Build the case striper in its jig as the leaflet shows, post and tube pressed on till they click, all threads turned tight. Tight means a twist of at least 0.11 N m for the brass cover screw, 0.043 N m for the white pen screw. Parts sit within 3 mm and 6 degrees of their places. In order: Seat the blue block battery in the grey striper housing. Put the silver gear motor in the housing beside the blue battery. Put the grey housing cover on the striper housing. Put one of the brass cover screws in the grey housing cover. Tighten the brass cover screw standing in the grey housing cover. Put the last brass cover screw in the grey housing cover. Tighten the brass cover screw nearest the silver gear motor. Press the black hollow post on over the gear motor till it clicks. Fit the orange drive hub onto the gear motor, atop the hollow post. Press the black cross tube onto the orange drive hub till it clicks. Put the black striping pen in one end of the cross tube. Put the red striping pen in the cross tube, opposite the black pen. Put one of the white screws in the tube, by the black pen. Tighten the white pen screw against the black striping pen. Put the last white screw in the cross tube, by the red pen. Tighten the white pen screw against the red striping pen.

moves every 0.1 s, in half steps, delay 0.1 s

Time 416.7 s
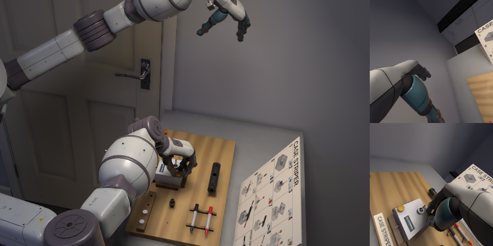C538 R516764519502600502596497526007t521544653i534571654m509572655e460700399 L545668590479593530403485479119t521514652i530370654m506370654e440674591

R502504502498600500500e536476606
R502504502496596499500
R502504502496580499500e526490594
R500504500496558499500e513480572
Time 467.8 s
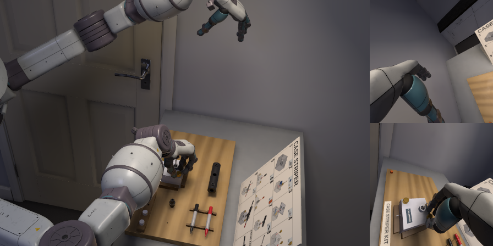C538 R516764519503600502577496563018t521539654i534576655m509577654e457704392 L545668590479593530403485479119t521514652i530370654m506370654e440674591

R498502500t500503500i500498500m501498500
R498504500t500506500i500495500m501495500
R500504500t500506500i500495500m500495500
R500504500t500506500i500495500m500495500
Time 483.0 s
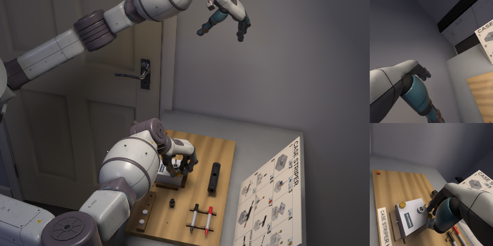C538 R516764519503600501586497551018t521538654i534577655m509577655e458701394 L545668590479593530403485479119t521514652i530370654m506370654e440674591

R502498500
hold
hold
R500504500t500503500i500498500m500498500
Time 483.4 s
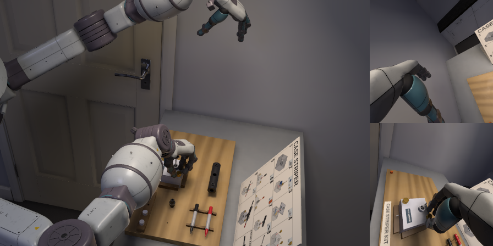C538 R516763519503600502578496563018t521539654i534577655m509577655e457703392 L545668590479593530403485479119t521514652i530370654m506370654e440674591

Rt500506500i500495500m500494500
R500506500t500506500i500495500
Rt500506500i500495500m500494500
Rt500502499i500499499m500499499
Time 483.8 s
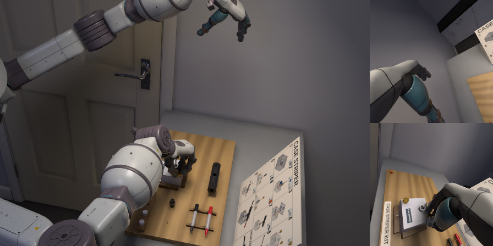C538 R516764519503600503578496563009t522543654i534573655m509572655e457703392 L545668590479593530403485479119t521514652i530370654m506370654e440674591

R500504500500504502500t500505498i499498499m500498498
R500504500500520502500t501509497i499497499m500496498
R500504500500540500500t501510497i499496499m500495498
R500504502500566500500
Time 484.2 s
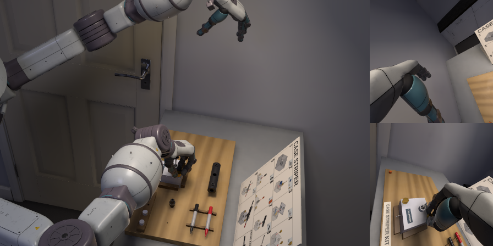C538 R516764519502600503581497559008t521544653i534572654m509572654e457703393 L545668590479593530403485479119t521514652i530370654m506370654e440674591

R500504502500584500500
R499504504498596500500
R501504504498598500500e537474598
R501502504498598500500
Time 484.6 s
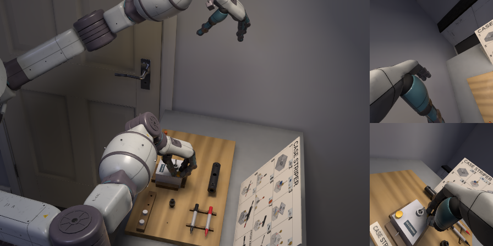C538 R516764519502600502600497508007t521544653i534572654m509572655e462700403 L545668590479593530403485479119t521514652i530370654m506370654e440674591

R500502502498596500500e531480607
R500502502496580499500
R500502502496558499500e515484574
R500502500496532499500
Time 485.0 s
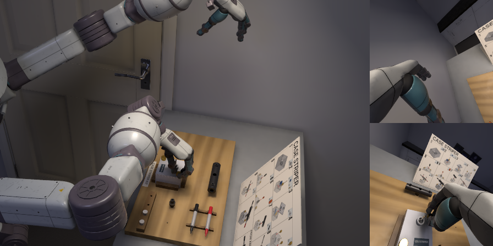C538 R516764519503600500585498447006t520544653i534571654m509572654e468697422 L545668590479593530403485479119t521514652i530370654m506370654e440674591

R500502500t504509498m499494498
hold
hold
R500502500500496500500t504507498i499498499m500496498
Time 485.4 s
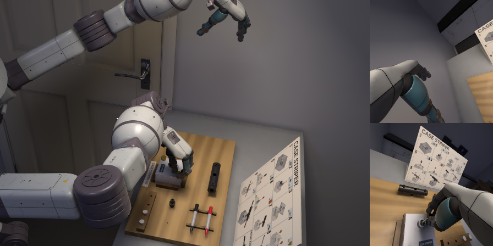C538 R516764519503600498577497436006t519545653i534571654m509571655e469695427 L545668590479593530403485479119t521514652i530370654m506370654e440674591

R500500500500488500500t501502500i500499500m500499500e495492485
R500498498500472500500t500499500i500501500m500501500
R500496498500458500500m500501500
R500496498500436500500t500499500i500501500m500502500e480500429
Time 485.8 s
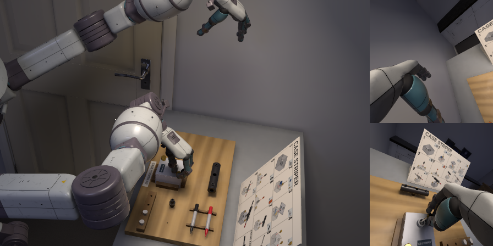C538 R516764519503600498582497443007t520544653i534572655m508571655e468694425 L545668590479593530403485479119t521514652i530370654m506370654e440674591

R501498496500418502500i500501500m500502500
R501498496502408502500t500497500i500503500m500504500e468516399
R501500496502406500500t499496499m500504500
R500498498502406498500e464526406
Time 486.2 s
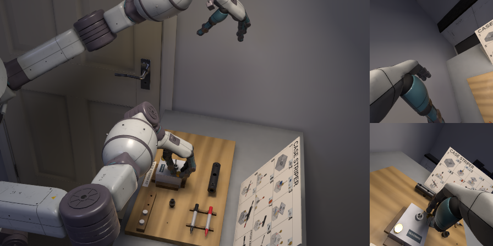C538 R516764519502600499600498492011t520542653i534574655m508574654e464696409 L545668590479593530403485479119t521514652i530370654m506370654e440674591

R500498498504408501500t501498500i500501500
R502498498504424501500i500501500
R502498498504444501500
R502498500502468500500t501501500i500501500e490508478
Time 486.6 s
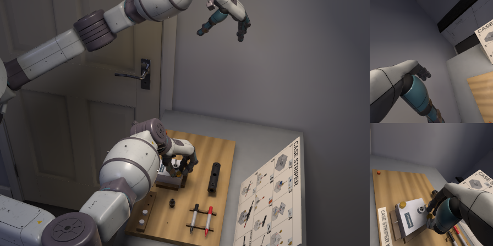C538 R516764519503600501586497551018t520538653i534576654m509577655e458701394 L545668590479593530403485479119t521514652i530370654m506370654e440674591

R502498500502488500500
R500500500
Rt501500500
Rt501501500i500499500m501498500
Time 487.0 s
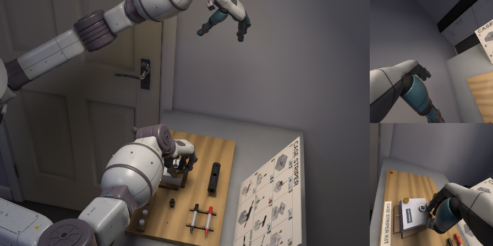C538 R516764519502600502578497563017t521539653i534577654m509577655e457702392 L545668590479593530403485479119t521514652i530370654m506370654e440674591

R500502500t501505500i500495500m501495500
R498506500m500495500
Rt500504500i500495500m500494500
R500504500t500499500i500495500m500499500
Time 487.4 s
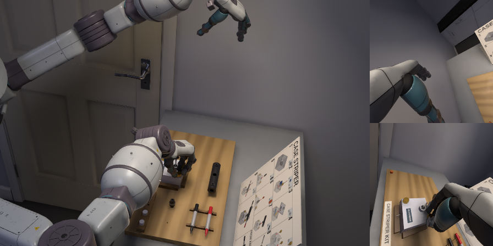C538 R516764519502600503578496563009t522543653i534573655m509573655e457703392 L545668590479593530403485479119t521514652i530370654m506370654e440674591

Ri500495500
R500504500500504500500t500504499i499499499m500497498
R500504500500520500500t500508498i499499499m499496498
R498504500500540500500t501511497i499498498m499495498
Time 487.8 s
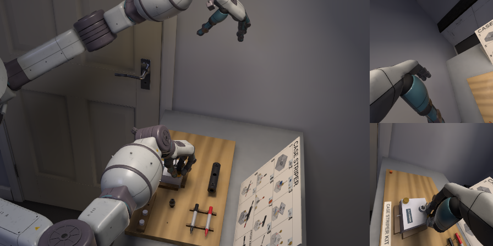C538 R516764519503600503579496561008t521542653i534570655m509572654e457703392 L545668590479593530403485479119t521514652i530370654m506370654e440674591

R500502502500564500500
R502502502500584500500i499497499m500494498
R502502502500596500500t503508498
R502502502498600500500e539478601
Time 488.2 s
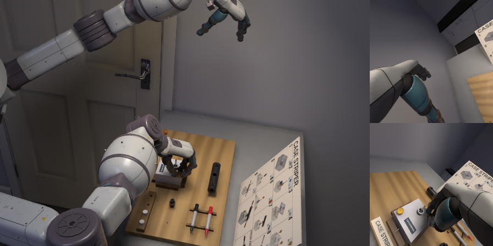C538 R516765519503600502598497518006t519545652i534570654m509572655e460701399 L545668590479593530403485479119t521514652i530370654m506370654e440674591

R502502502498600500500
R501502504496596499500e533480610
R500502502496580499500
R500502500496560501500e513478572
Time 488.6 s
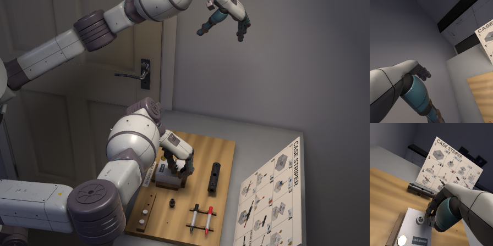C538 R516765519503600501588498452006t519544652i534570654m509572655e467698418 L545668590479593530403485479119t521514652i530370654m506370654e440674591

R500502500498534502500t506508498
hold
R500504498498502500500
hold
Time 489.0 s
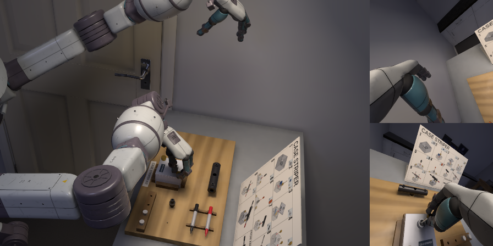C538 R516764519502600499576498435006t519545653i534570654m509572655e469695427 L545668590479593530403485479119t521514652i530370654m506370654e440674591

R500504500t504506498m500496498
R500502500500494500500t501502500i500499500m500499500
R500500500502486500500t500499500i500501500m500501500
R500498498500474500500
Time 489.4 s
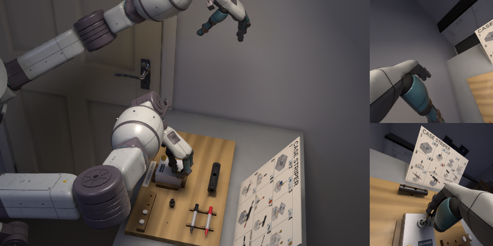C538 R516764519502600499578497438007t519544653i534571655m509572655e469695427 L545668590479593530403485479119t521514652i530370654m506370654e440674591

R500498498500460500500t500499500i500501500m500501500e487494457
R500498498500436500500t500499500i500501500m500502500
R500498498500418500500t500497500i500503500m500504500e473506412
R501500496500408500500t500496500m500505500
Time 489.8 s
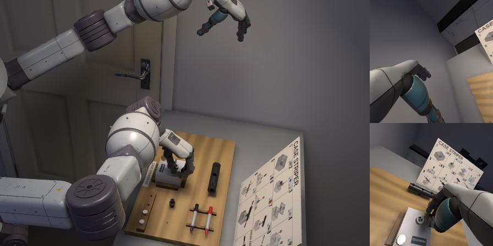C538 R516764519502600499595497468010t519542653i534572655m509574655e467695418 L545668590479593530403485479119t521514652i530370654m506370654e440674591

R501498496502406500500t500498500i500503500e465524400
R501498496502406500500t501499500i500502500m500501500
R500498498504408499500e468532421
R500500498504424499500t502500500i500501500
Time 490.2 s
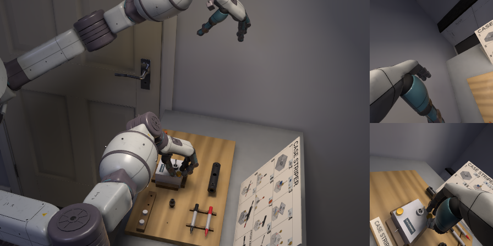C538 R516764519503600500594498533017t520540653i534576655m509578655e461699400 L545668590479593530403485479119t521514652i530370654m506370654e440674591

R502500498504444501500
R502498500504470501500t501499501
R502498500502488500500
hold
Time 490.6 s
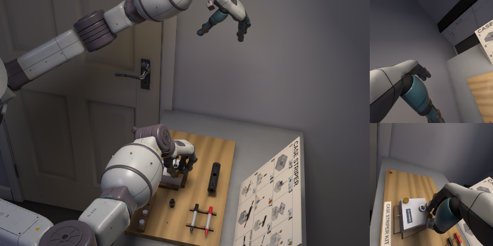C538 R516764519503600503578496562017t521539653i534577655m509577655e457704392 L545668590479593530403485479119t521514652i530370654m506370654e440674591

hold
R500502500t500503500i500498500m500497500
R500506500t500506500i500495500m500494500
Rt500506500m500494500
R500504500t500506500i500495500m500494500
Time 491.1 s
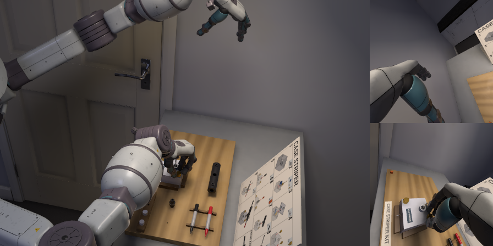C538 R516764519502600503578496563013t521541654i534574655m509574655e457704392 L545668590479593530403485479119t521514652i530370654m506370654e440674591

Rt500500499i500495500m500500499
R500502500500504500500t500504499i499499500m500497499e500492502
R500504500500520500500t501508498i499499499m500496498e503488509
R500502500500540500500t501512497i499498498m499494498
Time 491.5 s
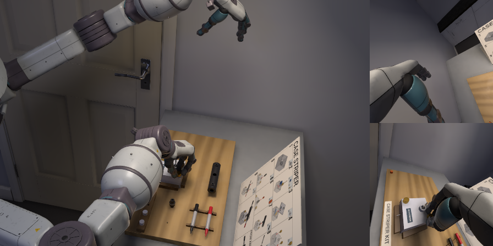C538 R516764519502600503579496562009t521542654i534571655m509573655e457704392 L545668590479593530403485479119t521514652i530370654m506370654e440674591

R500502502500564500500t501509498e520498536
R502502502500584500500t502509498i499496499
R501502504500596500500t503510497e536478584
R501502504498600500500i499496499m500494497
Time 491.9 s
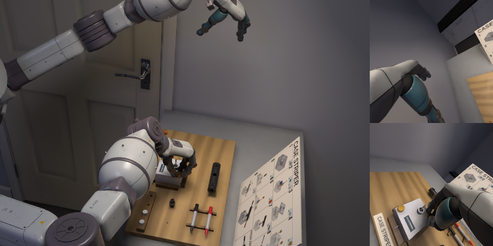C538 R516765519502600503597497526007t519544654i534571654m509572655e461702398 L545668590479593530403485479119t521514652i530370654m506370654e440674591

R502502502496600499500t505510497m500493497e537474610
R502502502496596499500
R502500502496580499500t508510497e526492592
R500502500496558501500e514484568
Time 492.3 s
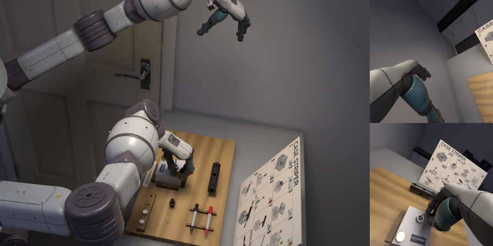C538 R516765519503600501591498459006t517545653i534570654m509572655e467698418 L545668590479593530403485479119t521514652i530370654m506370654e440674591

R500502498498532502500
hold
R500502498498504500500
hold
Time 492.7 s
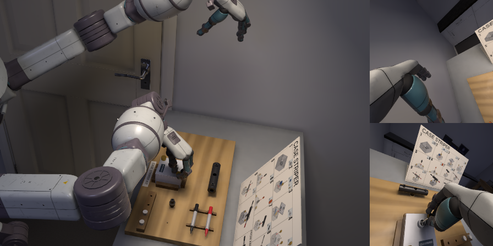C538 R516765520502600499577498436006t518545653i534569654m509573655e469696427 L545668590479593530403485479119t521514652i530370654m506370654e440674591

hold
R498500498500494500500t506508498i499498499m500494497
R498500498500486500500t502503500i500499500m500498500e495492485
R500498498500474500500t500499500i499500500m500501500
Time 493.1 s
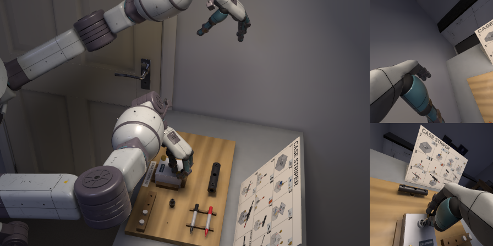C538 R516765520503600499577497437006t519545653i534570654m509572655e469696427 L545668590479593530403485479119t521514652i530370654m506370654e440674591

R500496498500458500500i500501500
R500496498500436500500t499499500m500501500e480502429
R501498496500418500500i500501500m500501500
R501498496500408500500t500497500i500503500m500503500e468516399
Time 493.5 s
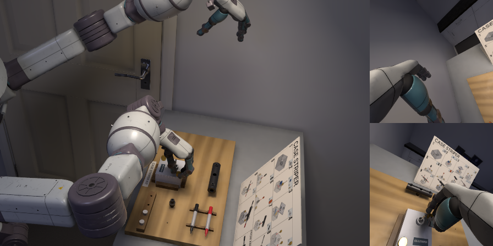C538 R516764519503600499592497461009t519543653i534571654m509574655e467695418 L545668590479593530403485479119t521514652i530370654m506370654e440674591

R501498496502406500500t500496499i500504500m500504500
R501498496502404500500e463526404
R498502498502408500500t501499500i500502500m500502499
R500500498504424501500t502500500i500502500m500500499
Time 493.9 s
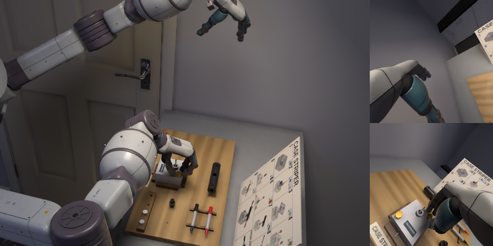C538 R516764519503600500597497525016t519539653i534575654m509577655e461699400 L545668590479593530403485479119t521514652i530370654m506370654e440674591

R502498498504444501500e483520460
R502496500504468501500t502500500
hold
hold
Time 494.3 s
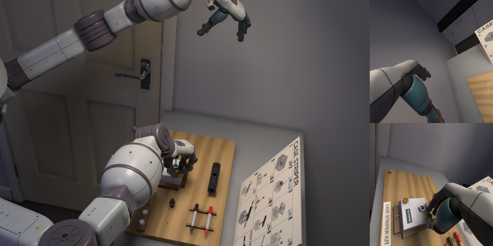C538 R516764519502600502579497562017t521539653i534577654m509578655e457703392 L545668590479593530403485479119t521514652i530370654m506370654e440674591

hold
R500506498m500498500
R500508498t500504501i500496501m500495500
R500508500m500495500
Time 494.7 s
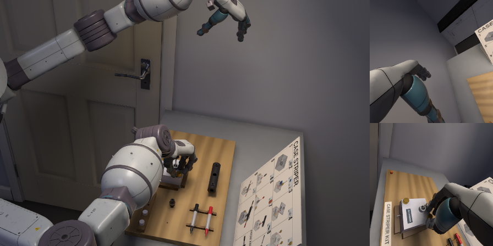C538 R516764519502600503578496562017t521539653i534577654m509577655e457704392 L545668590479593530403485479119t521514652i530370654m506370654e440674591

R500504500t500504500i499495500m500495500
Rt500503500i499493500m500495500
R500502500500502500500t500501499i500493499m500500499
R500504500500518500500t501506498i500497498m500497498
